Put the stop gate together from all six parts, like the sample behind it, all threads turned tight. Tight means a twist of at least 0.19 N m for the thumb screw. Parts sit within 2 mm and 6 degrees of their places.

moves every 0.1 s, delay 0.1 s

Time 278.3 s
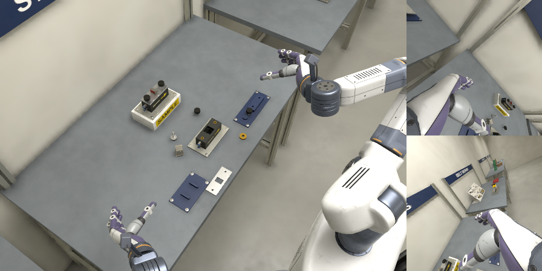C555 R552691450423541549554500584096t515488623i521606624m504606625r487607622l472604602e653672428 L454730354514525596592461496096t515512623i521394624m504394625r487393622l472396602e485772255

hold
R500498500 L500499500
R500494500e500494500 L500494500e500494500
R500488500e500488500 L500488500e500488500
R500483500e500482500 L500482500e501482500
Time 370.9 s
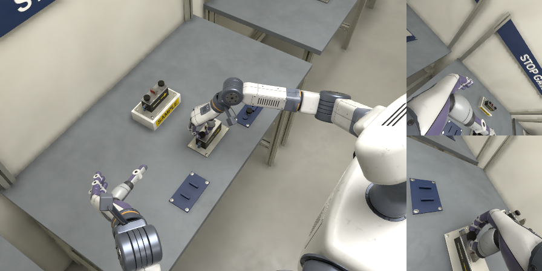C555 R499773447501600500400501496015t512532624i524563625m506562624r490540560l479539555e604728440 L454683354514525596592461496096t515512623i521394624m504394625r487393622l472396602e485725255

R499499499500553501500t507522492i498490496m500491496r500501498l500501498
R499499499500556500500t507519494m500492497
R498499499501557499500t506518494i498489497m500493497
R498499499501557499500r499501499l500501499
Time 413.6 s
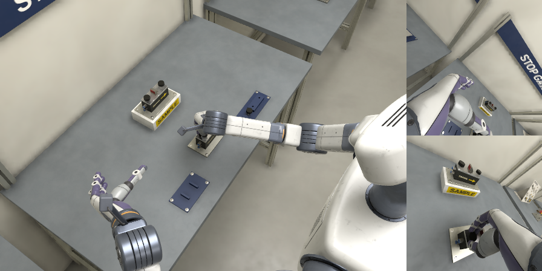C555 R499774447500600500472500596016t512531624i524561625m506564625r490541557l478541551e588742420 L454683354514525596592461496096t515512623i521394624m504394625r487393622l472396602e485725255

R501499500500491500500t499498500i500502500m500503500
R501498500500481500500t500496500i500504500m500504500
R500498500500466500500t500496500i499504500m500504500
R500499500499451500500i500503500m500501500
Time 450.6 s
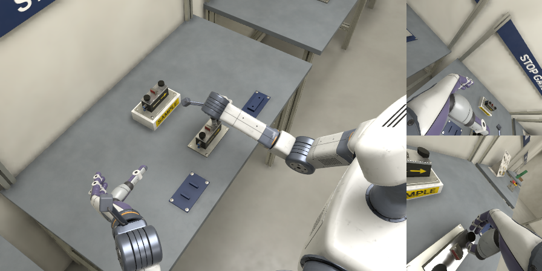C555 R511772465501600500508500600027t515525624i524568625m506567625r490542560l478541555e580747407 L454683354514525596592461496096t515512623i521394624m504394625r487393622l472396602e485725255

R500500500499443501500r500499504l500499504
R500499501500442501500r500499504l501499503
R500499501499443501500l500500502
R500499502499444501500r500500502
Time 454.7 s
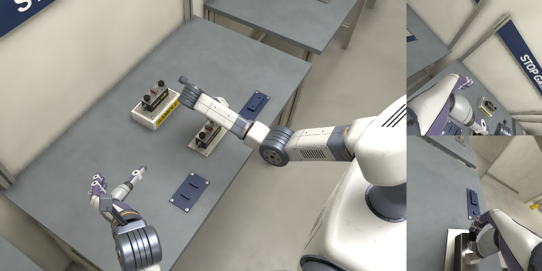C555 R511773466499600501591501542016t513530624i524561625m506561625r490543556l478542551e558733407 L454683354514525596592461496096t515512623i521394624m504394625r487393622l472396602e485725255

Rt505520493m500493497
Rt504519494i499492497
Rt504518494
Rt504519494
Rt502511497i499495498m500496498
R500500500500498500500t500501500i499500500m500499500
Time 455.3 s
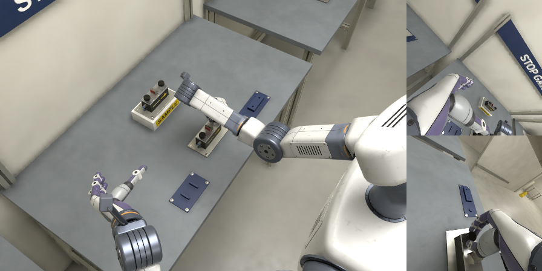C555 R511773465500600500595500531016t514530624i524562625m506561625r490543556l478542551e553728407 L454683354514525596592461496096t515512623i521394624m504394625r487393622l472396602e485725255

R501499500500492500500t500498500i500502500m500502500
R500498500500482499500t500496500i500504500m500504500e514516497
R500498501500469499500i500504500m500504500
R500499500499456500500i500502500
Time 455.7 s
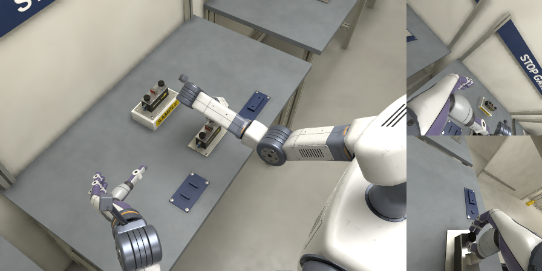C555 R511773466500600501588499548023t514526624i524565625m506564625r490543556l478542551e556731406 L454683354514525596592461496096t515512623i521394624m504394625r487393622l472396602e485725255

R501499499499447500500i500501500
R501499499500444500500m500502500r500498503l500499501e553530504
R500500500500442500500i500501500r500498506l501498505e558523514
R500500501500443501500r500499505l500499504e559514521
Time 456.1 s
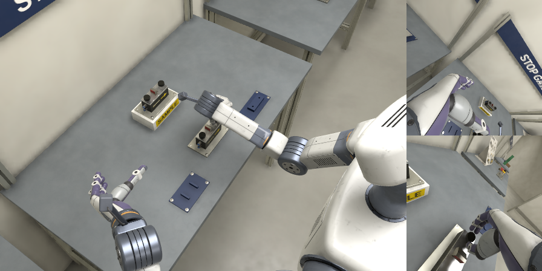C555 R511772465501600500531500595026t514526624i524567625m506567625r490541557l478541552e573745405 L454683354515525596592461496096t515512623i521394624m504394625r487393622l472396602e484725255

R500500500500443501500t501500500r500500503l500499503
R500500500499443501500i500501500r500500502l500500502
R500500500499443500500r500500502
R500499501499444501500r500500502l501500502
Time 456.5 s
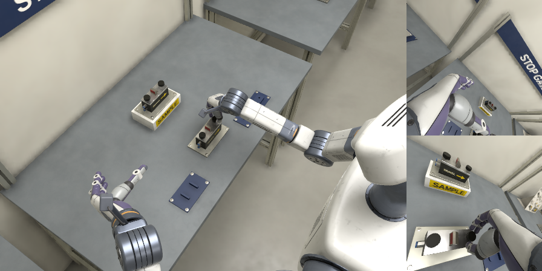C555 R511773465501600500450500587027t515526624i524568625m506568625r490541562l478540556e596748415 L454683354514525596592461496096t515512623i521394624m504394625r487393622l472396602e485725255

R499499502499444501500r500500502
R500500503499443501500r500500502l500500502
R500499503499444501500r500500502l500500502
R500499502498445501500
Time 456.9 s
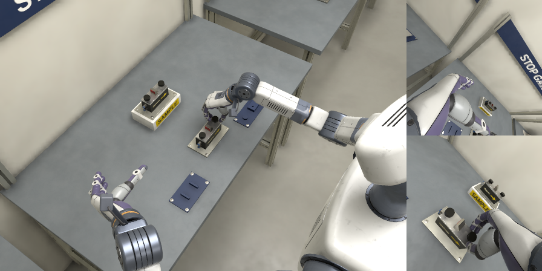C555 R511773465502600501402501522027t515526624i524568625m506568625r490541565l478540558e608740428 L454683354514525596592461496096t515512623i521394624m504394625r487393622l472396602e485725255

R499499502498446501500
R499499502498444501500
R499499502499448501500
R499500501499458501500
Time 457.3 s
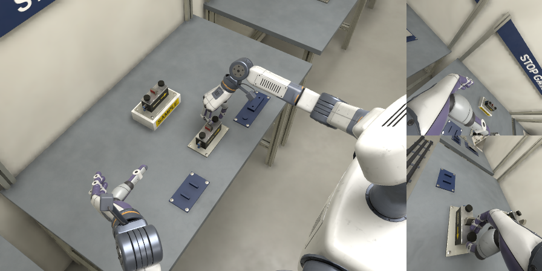C555 R511773465500600501416501446027t515526624i524568625m506568625r490541566l478539559e601730438 L454683354514525596592461496096t515512623i521394624m504394625r487393622l472396602e485725255

R499500500499472500500
R500500500499486500500
hold
hold
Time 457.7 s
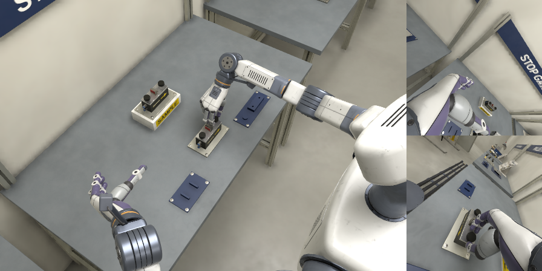C555 R511773465499600500439500420027t515526624i524568625m506568625r490541566l478539559e589723440 L454683354514525596592461496096t515512623i521394624m504394625r487393622l472396602e485725255

hold
R500500500500504499500t500503500i500498500m500497500
R499500500500509499500t500504500i500497500m500496500
R500500500500519500500t500504500i500497500m500496500
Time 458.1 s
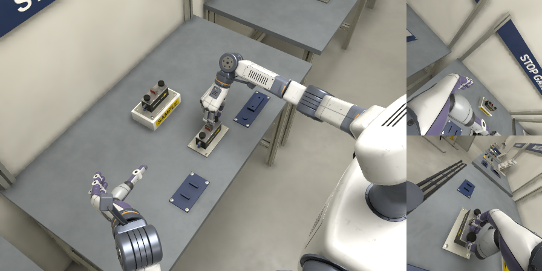C555 R511773465500600500436500423025t515527624i524567625m506566625r490541566l478539559e589723440 L454683354514525596592461496096t515512623i521394624m504394625r487393622l472396602e485725255

R501500500500529500500t500499500i500496500m500496500
R501500500500541500500
R500500500501550500500t501500500i500499500m501500500e540522487
R501500500501554501500t501514497i499496499m500494498r500500499l501500499
